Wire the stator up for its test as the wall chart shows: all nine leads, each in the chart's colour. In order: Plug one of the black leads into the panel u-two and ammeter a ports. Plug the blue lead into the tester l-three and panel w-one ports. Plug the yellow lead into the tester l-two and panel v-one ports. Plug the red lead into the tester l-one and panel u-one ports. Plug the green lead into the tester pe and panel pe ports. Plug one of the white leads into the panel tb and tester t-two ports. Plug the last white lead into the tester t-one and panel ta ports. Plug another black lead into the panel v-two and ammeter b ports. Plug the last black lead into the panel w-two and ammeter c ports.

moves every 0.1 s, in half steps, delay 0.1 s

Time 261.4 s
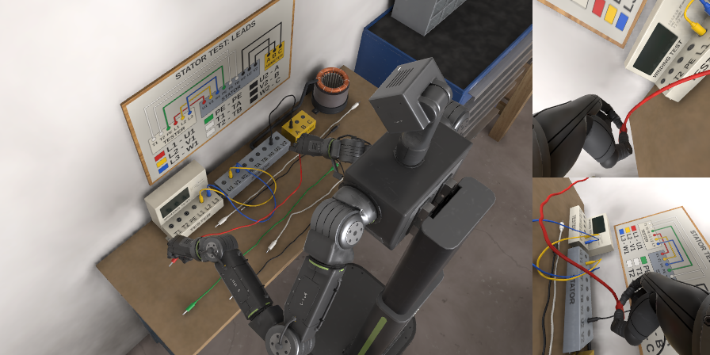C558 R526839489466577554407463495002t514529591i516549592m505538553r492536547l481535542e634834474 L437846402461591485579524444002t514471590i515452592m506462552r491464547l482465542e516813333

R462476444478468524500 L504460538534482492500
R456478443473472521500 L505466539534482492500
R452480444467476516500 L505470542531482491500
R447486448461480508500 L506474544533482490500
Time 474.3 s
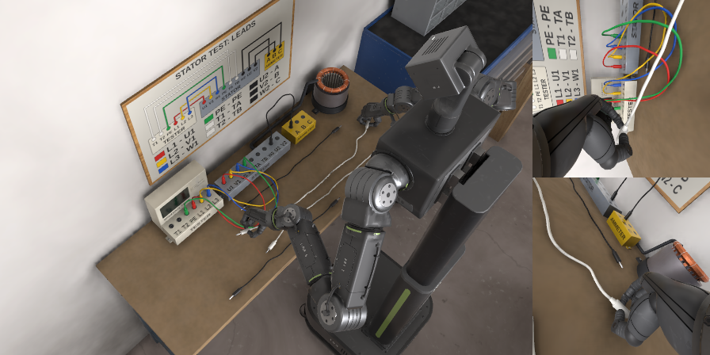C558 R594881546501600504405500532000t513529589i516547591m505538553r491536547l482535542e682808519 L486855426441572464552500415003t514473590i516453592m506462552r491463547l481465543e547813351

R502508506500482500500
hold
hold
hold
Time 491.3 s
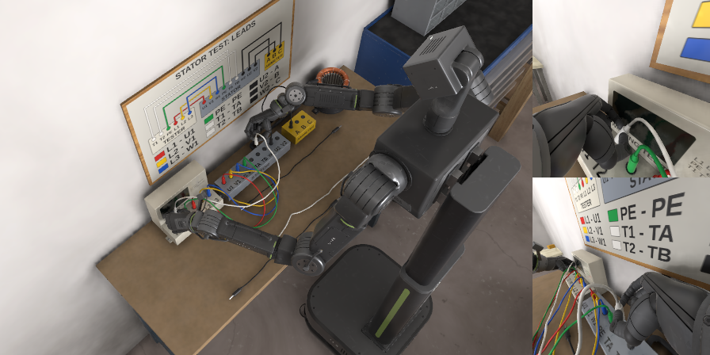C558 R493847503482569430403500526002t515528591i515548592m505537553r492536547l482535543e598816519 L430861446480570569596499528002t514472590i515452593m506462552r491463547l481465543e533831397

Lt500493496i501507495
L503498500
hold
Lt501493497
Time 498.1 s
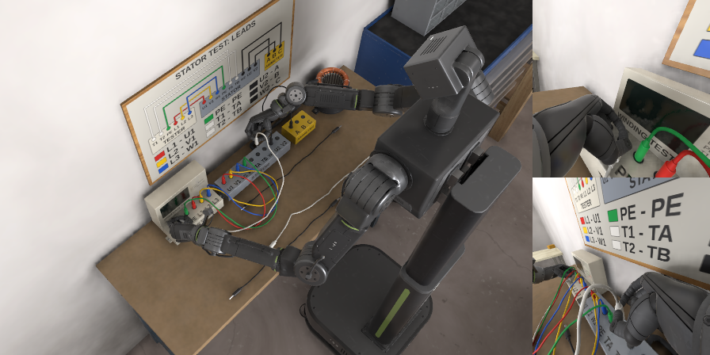C558 R493847503482569430403500526002t515528591i515548592m505537553r492536547l482535543e598815519 L432867443475556579596503528000t516467590i516459591m506462552r492463546l481465542e534830390

Lm500501503r500501502l501501502
Lm500502504r500502503l501501503
Lr500501501l500500501
R503504500 Lt500502500i500497500m500501504r500500501l500500501
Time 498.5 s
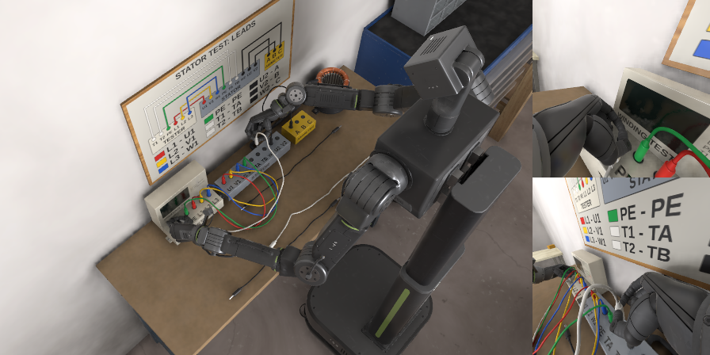C558 R493847503482569430403500526002t515528591i515548592m505537553r492536547l482535543e598815519 L432867443475556579596503528000t515467590i516458591m506463554r492465548l482466544e534830390

R502508499 Lt499507500i499491501r500501506l500501504
R502510499 Lt499509501i498488501m500500503r500501505l500501504
R502508499 L503494498m499500505r500501503
R502510499 L505482491i499495500r500500502l500501503
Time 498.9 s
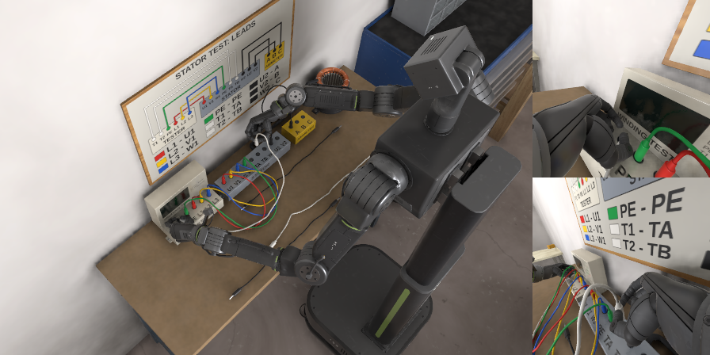C558 R493848503482569430403500526002t515528591i515548592m505537553r492536547l482535543e598816518 L432867443475556579596503528006t514474590i515448592m506464558r492466553l482467546e535830390

R502510499 L508466481t500501500i500499500l500501503
R504510499 L512440473l500500502
R504508499 L518418468500504503500r500500501l500500502
R504508499 L525398470498512504500l500500501
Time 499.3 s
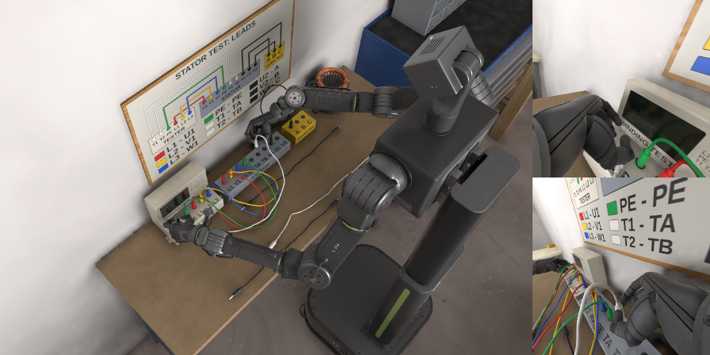C558 R493850503482569430403500526002t515528591i515548592m505537553r492536547l482535543e597816518 L432862440475555579596502528009t514476591i515445592m505464562r492466554l482467549e537831387

R504510499 L537396482498518507500t500499500r500501501
R503510498 L556418507498522507500
R502510499 L577450531498520507500
R503508500 L589482550499518506500
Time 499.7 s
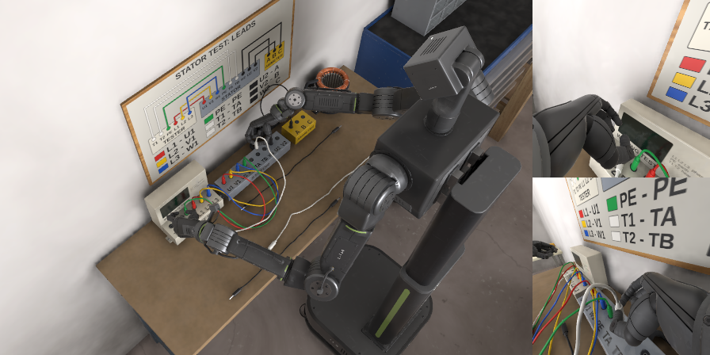C558 R493853503482569430403500526002t515528591i515548592m505537553r492536547l482535543e597816517 L440844437481556580598506519008t514475590i515445592m505464562r492467555l482467550e540829378

R504510502 L592500560499516506500
R503510500 L591510561499514506500
R502510499 L591514561500512503500
R502508499 L591514559500512503500
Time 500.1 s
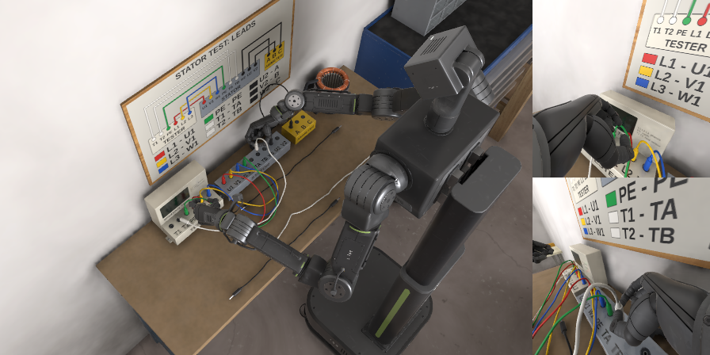C558 R493855503482569430403500526002t515528591i515548592m505537553r492536547l482535543e597817516 L456844448486557581599510510008t514475590i515445592m505464562r492467555l482467550e550831379

R504510499 L592514560500512503500e554508514
R504510499 L591512561499514506500e542500495
R504510499 L591512561499512506500e532496486
R502508499 L589514560500512503500e525494483
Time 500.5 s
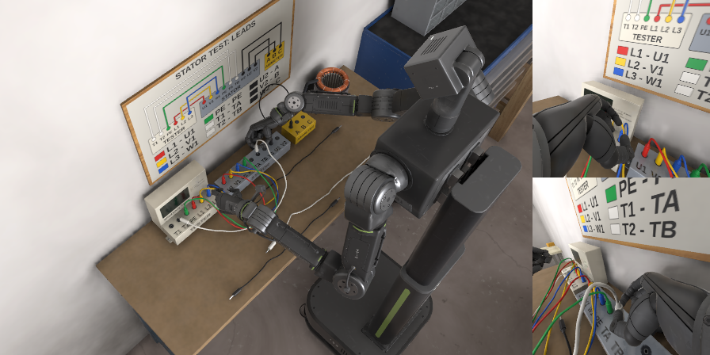C558 R493857503482569430403500526002t515528591i515548592m505537553r492536547l482535543e596817515 L473847459491557581599512503008t514475590i515445592m505464562r492467555l482467550e561833381

R502508499 L591514559500512503500e521494484
R502508499 L589512560500514503500e517494487
R503508500 L582512553500512503500e511496489
L554506534e505498494
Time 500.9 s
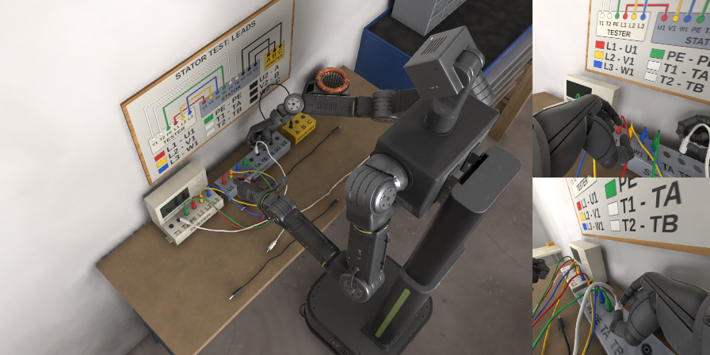C558 R493859502482569430403500526002t515528591i515548592m505537553r492536547l482535543e596817515 L489849469495558582599514496008t514475590i515445592m505464562r492467555l482467550e566832379

R503502500 Le499498496
L507500502500502500500
hold
hold
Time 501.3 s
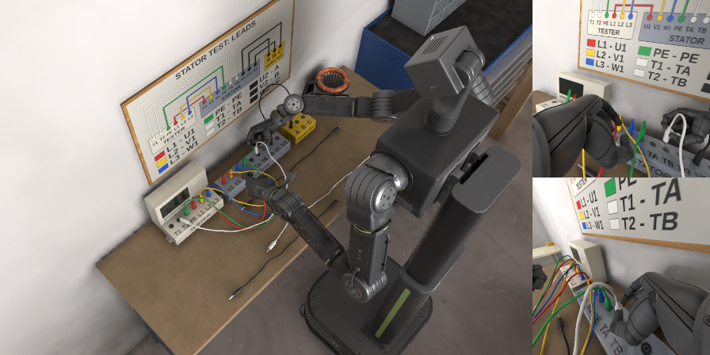C558 R493859503482569430403500526002t515528591i515548592m505537553r492536547l482535543e596817514 L493850472497558582599515493008t514475590i515445592m505464562r492467555l482467550e567832378

R502498499500498500500 L503498500
R503498500
R504502505
R504506512
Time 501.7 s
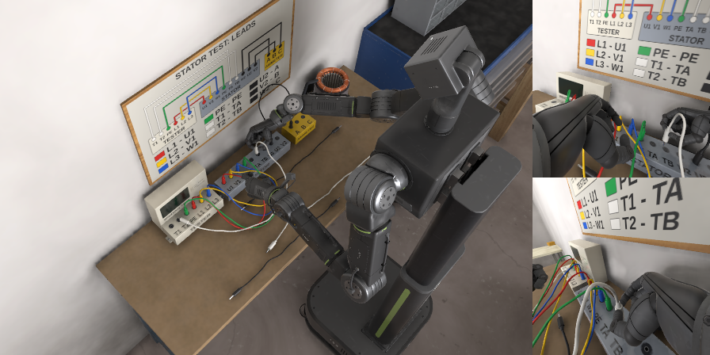C558 R493859502482569430403500525002t515528591i515548592m505537553r492536547l482535543e595817514 L493850472497558582599515493008t514475590i515445592m505464562r492467555l482467550e567832378

R504510515
R503512518
R503512513
R503512508
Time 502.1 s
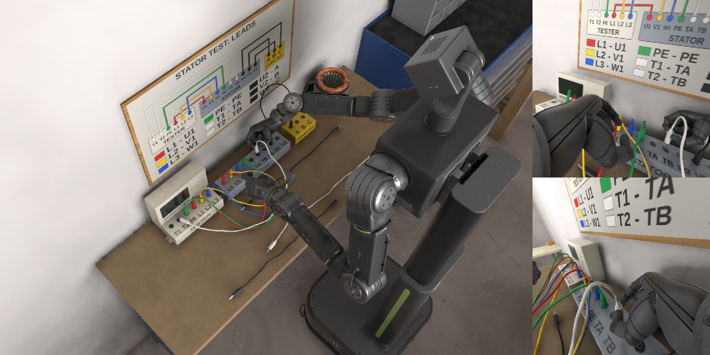C558 R493861505482569430403500525002t515528591i515548592m505537553r492536547l482535543e594816514 L493850473497558582599515493008t514475590i515445592m505464562r492467555l482467550e567832378

R504512502
R506514501
hold
R503506500
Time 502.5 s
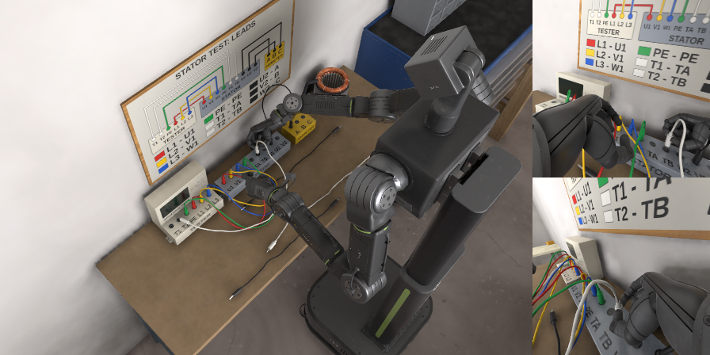C558 R493864506482569430403500525002t515528591i515548592m505537553r492536547l482535543e593816514 L494850472497558582599515493008t514475590i515445592m505464562r492467555l482467550e567832378

hold
hold
hold
hold
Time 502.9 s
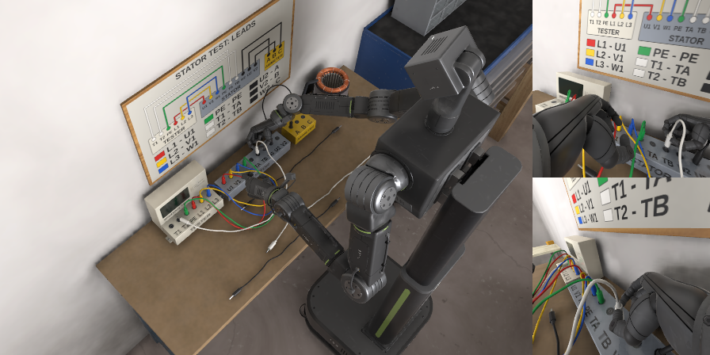C558 R493864506482569430403500525002t516528591i515548592m505537553r492536547l482535543e593815513 L494850472497558582599515493008t514475590i515445592m505464562r492467555l482467550e567832378

hold
R506504498
R507506499
R507510499
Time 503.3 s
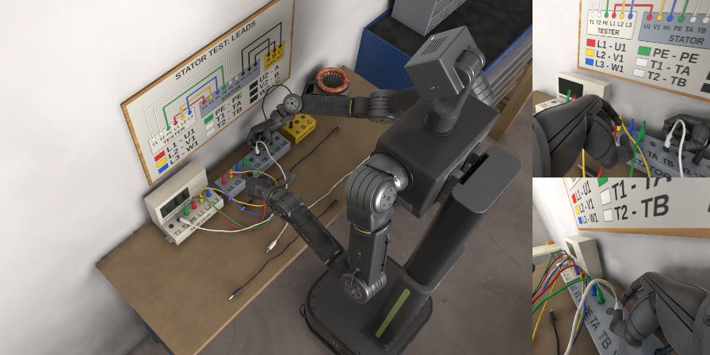C558 R493864506482569430403500525002t516528591i515548592m505537553r492536547l482535543e593815513 L494850472497558582599515493008t514475590i515445592m505464562r492467555l482467550e567832378

R507514499
R507516499
R504514499
R506518501
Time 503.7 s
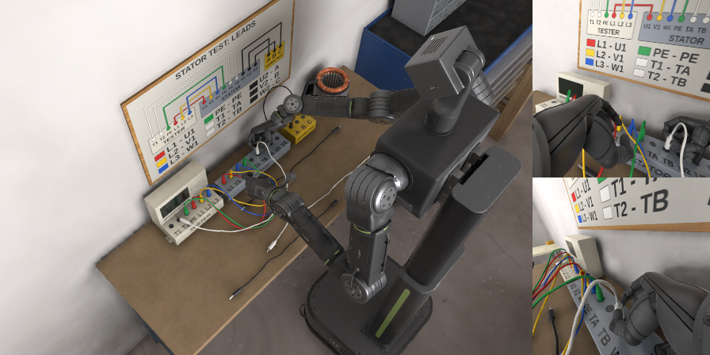C558 R494866506482569430403500525002t516529591i515548592m505537553r492536547l482535543e593816513 L494850472497558582599515493008t514475590i515445592m505464562r492467555l482467550e567832378

R506520501
R506522501e496496501
R506522501e495494504
R506520501
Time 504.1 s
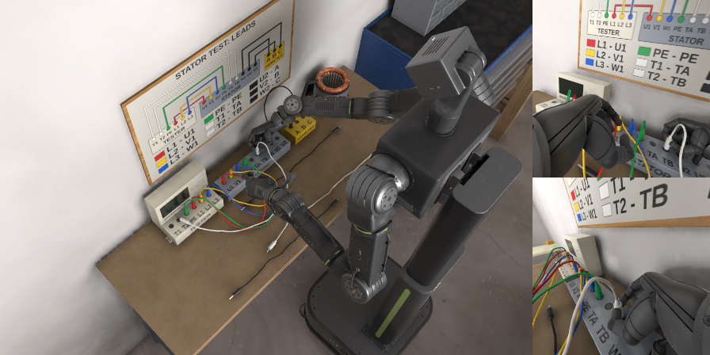C558 R494867506482569430403499525002t518528590i515548592m505537553r492536547l482535543e592815513 L494850472497558582599515493008t514475590i515445592m505464562r492467555l482467550e567832378

Rt499523484i505478482
hold
hold
R504506499
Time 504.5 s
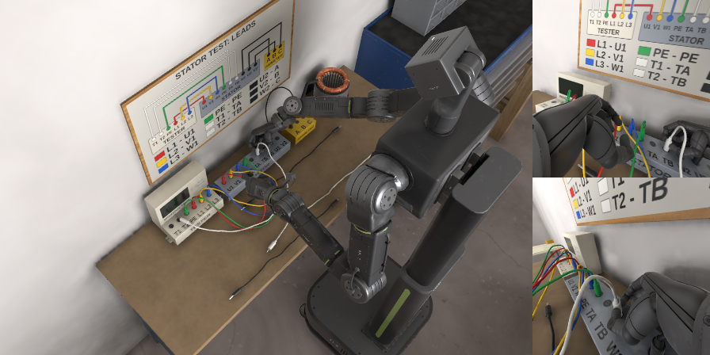C558 R494869507482569430403500525002t519528591i516547592m505537553r492536547l482535543e591814513 L494850472497558582599515493008t514475590i515445592m505464562r492467555l482467550e567832378

hold
hold
Le486496488
Le470492475
Le460488468
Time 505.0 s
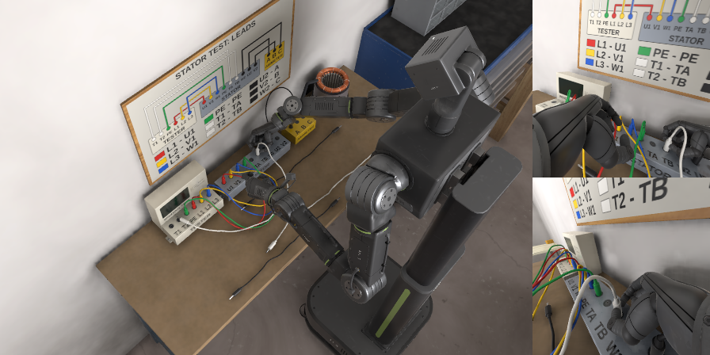C558 R494869507482569430403500525002t519528591i516547592m505537553r492536547l482535543e591814513 L494850472497558582599515493008t514475590i515445592m505464562r492467555l482467550e566832377

Le464488473
Re501492514
Re501486524
Re499482528
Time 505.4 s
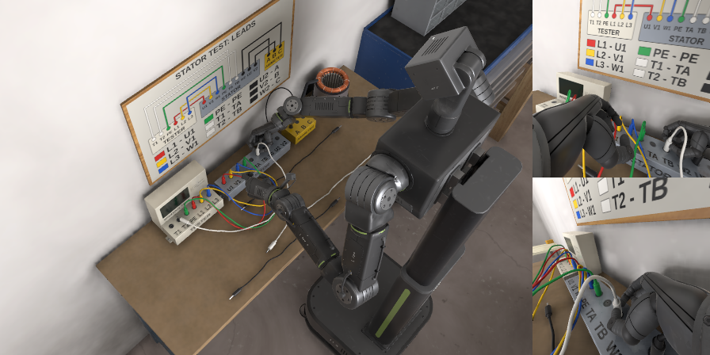C558 R494869507482569430403500525002t519528591i516547592m505537553r492536547l482535543e591814514 L494850472497558582599515493008t514475590i515445592m505464562r492467555l482467550e560830373

Re497480525
Rt500523485i505479483e494478522
R503502500t499512494i502489493 L497494482494506505500
R503498500t500499500i500499500 L490484457487516513500
